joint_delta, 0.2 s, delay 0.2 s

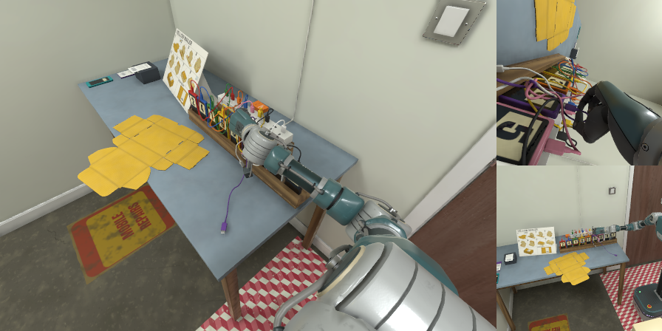R joints 7 48 -4 104 -9 -47 -15, 592 -483 988, 40 -85 -34, 91 40 10, 0, tips 17 39 106, 19 53 108, 6 45 63, -10 43 56, -22 42 51. Torso joints 723. Base. Head -41 46. Camera 112 -57 1445, 52 -45 -72, -66 -75 0

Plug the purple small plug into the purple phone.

R516521491495566478487501t501508496i502492495m500500500r500500500l500500500 B500500500
